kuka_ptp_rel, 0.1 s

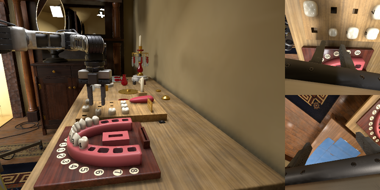R joints 120 28 -93 98 -62 97 -109, 395 -81 287, 0 0 -100, 0 100 0, 110. L joints 89 90 -93 121 88 -87 -32, 329 389 93, 0 0 -100, 89 45 0, 35. Torso joints 425. Base. Camera 779 -109 298, -44 86 -26, 89 46 1

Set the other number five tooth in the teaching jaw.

L: PTP_REL {A1 -0.45, A2 1.09, A3 -0.09, A4 0.03, A5 -0.24, A6 0.51, A7 2.01}
